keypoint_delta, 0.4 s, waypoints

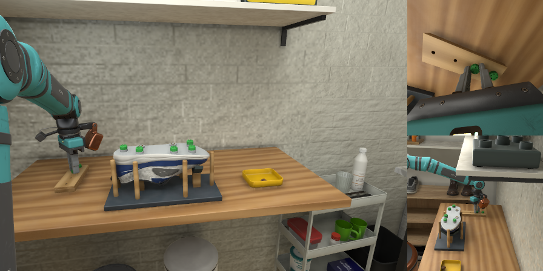R -463 364 835, 0 100 -1, -72 0 69, 21. Camera 398, 0 27 96, 100 -1 0

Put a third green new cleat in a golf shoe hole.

R509469498486500518511499485
